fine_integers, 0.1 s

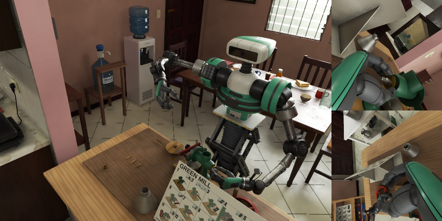R 500 -112 460, -13 97 -23, 80 -3 -60, 33, tips 15 23 125, 24 71 125, 6 71 125, -10 40 66, -21 39 59. L 433 141 140, -14 -99 3, -99 14 0, 23, tips 15 -28 124, 24 -66 125, 6 -66 125, -10 -43 56, -22 -42 51. Base. Camera 1264 553 1026, -62 -58 -52, -70 71 4
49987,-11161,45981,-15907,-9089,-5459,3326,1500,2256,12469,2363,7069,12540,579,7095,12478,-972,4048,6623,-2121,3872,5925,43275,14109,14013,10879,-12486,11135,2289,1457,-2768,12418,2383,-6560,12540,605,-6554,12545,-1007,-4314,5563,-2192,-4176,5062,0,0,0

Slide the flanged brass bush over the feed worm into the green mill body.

49986,-11176,45983,-15906,-9089,-5459,3293,1514,2250,12471,2358,7013,12537,576,7102,12474,-981,4060,6543,-2091,3877,5939,43268,13946,14019,10881,-12482,11139,797,1645,-4200,12016,2315,-5687,12265,601,-6158,12410,-1020,-4341,5543,-2153,-4177,5060,-4,-3,-2
